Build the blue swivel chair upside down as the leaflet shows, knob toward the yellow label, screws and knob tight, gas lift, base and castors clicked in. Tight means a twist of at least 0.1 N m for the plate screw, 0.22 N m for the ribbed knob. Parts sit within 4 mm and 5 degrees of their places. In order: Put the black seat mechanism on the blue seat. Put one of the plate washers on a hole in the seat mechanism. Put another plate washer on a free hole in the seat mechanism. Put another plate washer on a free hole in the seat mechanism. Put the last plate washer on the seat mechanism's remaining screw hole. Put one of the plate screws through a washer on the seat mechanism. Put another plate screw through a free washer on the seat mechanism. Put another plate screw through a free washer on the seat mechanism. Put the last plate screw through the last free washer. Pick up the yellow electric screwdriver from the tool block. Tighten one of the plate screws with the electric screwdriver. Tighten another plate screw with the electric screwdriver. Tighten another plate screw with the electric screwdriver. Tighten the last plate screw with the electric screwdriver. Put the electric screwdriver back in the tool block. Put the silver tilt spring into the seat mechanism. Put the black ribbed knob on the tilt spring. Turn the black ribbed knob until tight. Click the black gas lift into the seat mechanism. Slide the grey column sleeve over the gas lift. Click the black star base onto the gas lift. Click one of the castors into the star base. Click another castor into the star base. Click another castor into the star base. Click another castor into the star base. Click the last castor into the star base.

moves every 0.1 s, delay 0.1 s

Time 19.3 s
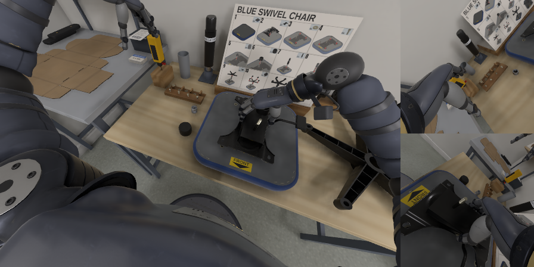C557 R549591320503600503405502532072t515505625i521592626m504592626r488587622l473589609e620575261 L452550372500600500435500424096t515512623i521394624m504394625r487393622l472396602e389548310 E521557

R499504500500498499500
R499506500500498498500
R499506500
R499505500500499499500
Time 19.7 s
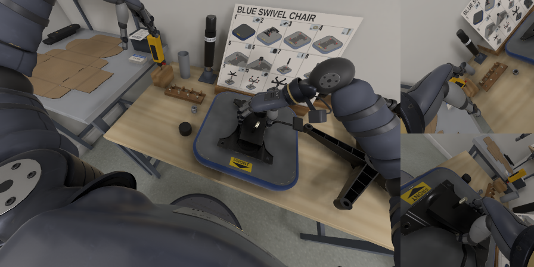C557 R549595321505600503405504530072t515505625i521592626m504592626r488587622l473589609e619576261 L452550372500600500435500424096t515512623i521394624m504394625r487393622l472396602e389548310 E521557

R499504499
R499502499
R500500499
R500498499m501485498r500494499l499499500
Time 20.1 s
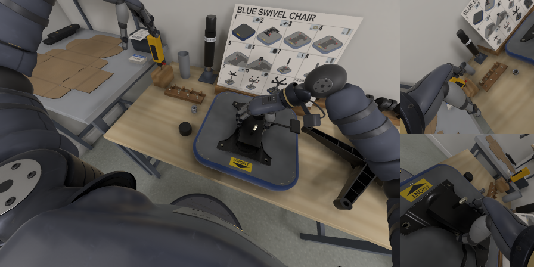C557 R548598321505600503404504529072t515505625i521592626m504592626r488587622l473589609e619578261 L452550372500600500435500424096t515512623i521394624m504394625r487393622l472396602e389548310 E521557

R500499499
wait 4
R500503499500500500500t500526497i500485500m500492499r500497500
Rt501500500i500499500m500499500r500500501
Rt500499500i500502500m500502500r500502500l500502500
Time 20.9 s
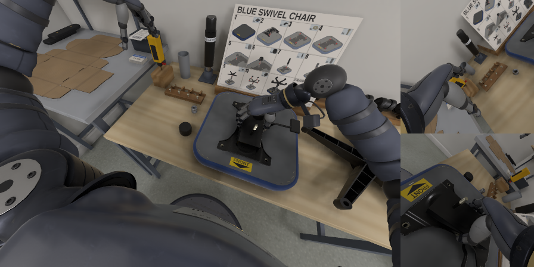C557 R549599321505600504404504529072t515504625i521592626m504591626r487587622l472588610e619578261 L452550372500600500435500424096t515512623i521394624m504394625r487393622l472396602e389548310 E521557

Rt500498500i500503500m500503500r500503500l500503499
Rt500498500i500504500m500504500r500504499l500505498
Rt500492499i500507500m500508500r500508500l500508497
Rt500488499i500510499m500515500r500511500l500511495
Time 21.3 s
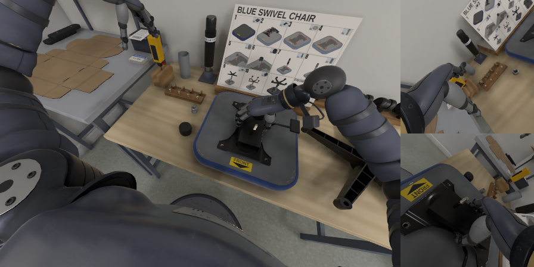C557 R549599321505600504404504529079t515501624i521596625m504594626r487590622l472591609e619578261 L452550372500600500435500424096t515512623i521394624m504394625r487393622l472396602e389548310 E521557

Rt500492500i500507499m500516499r500509500l500507497
Ri500501500m500505499l500503498
Rt500502501i500496501m500496500
Rm500492500
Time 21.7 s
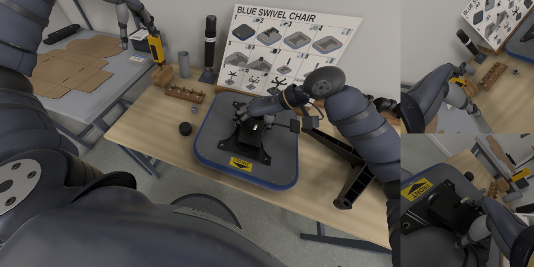C557 R549599321505600503404504529096t515490624i521605625m504609625r487601622l473599605e619578261 L452550372500600500435500424096t515512623i521394624m504394625r487393622l472396602e389548310 E521557

hold
Rl499504498
hold
hold
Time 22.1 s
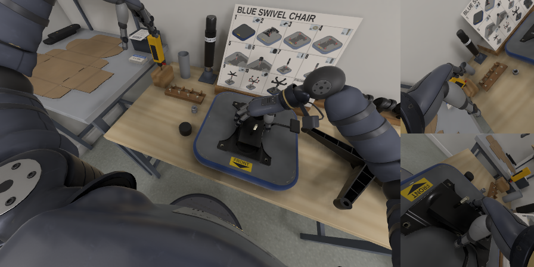C557 R549599321505600503404504529094t515492624i521601625m504601625r487602622l473598605e619578261 L452550372500600500435500424096t515512623i521394624m504394625r487393622l472396602e389548310 E521557

hold
hold
R500500501
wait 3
R501495500
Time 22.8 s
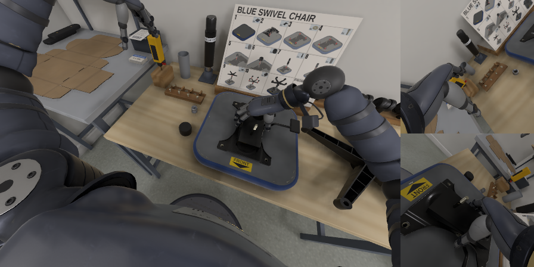C557 R549599321505600503404504529094t515492624i521601625m504601625r487602622l473599605e619578261 L452550372500600500435500424096t515512623i521394624m504394625r487393622l472396602e389548310 E521557

R501490500
R500483500
R500478499
R503472499500501500500
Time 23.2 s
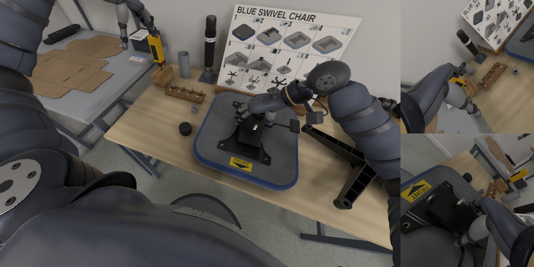C557 R549595321505600503404504529094t515492624i521601625m504601625r487602622l473599605e619576262 L452550372500600500435500424096t515512623i521394624m504394625r487393622l472396602e389548310 E521557

R507469498500503501500
R515470496500506502500
R524473494501509503500
R533477491501512504500
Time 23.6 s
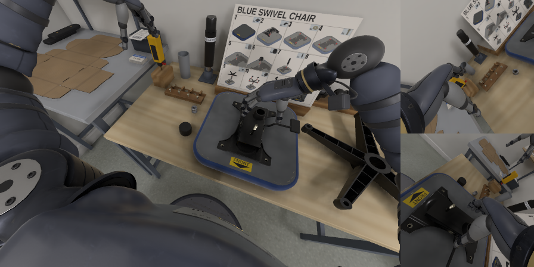C557 R552583320504600504406502534094t515492624i521601625m504601625r487602622l473599605e621571262 L452550372500600500435500424096t515512623i521394624m504394625r487393622l472396602e389548310 E521557

R539481490501515505500
R540483490502516506500
R539484490503517505500e520492459
R538485490502518504500
